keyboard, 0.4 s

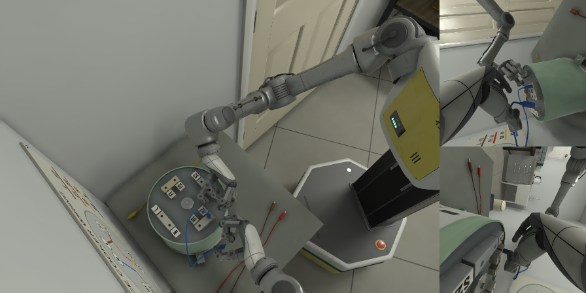R -38 889 251, -36 49 -80, 91 0 -41, 13, tips 16 30 122, 18 71 124, 7 47 80, -11 44 71. L -22 832 157, -84 50 19, -18 7 -98, 26, tips 15 -21 123, 17 -80 123, 7 -47 80, -11 -44 72. Base. Camera 1820, -2 90 45, 100 2 0

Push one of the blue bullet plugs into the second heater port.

R> a10 f9 s25 i2 q2 l1 x1 L> d24 f1 s10
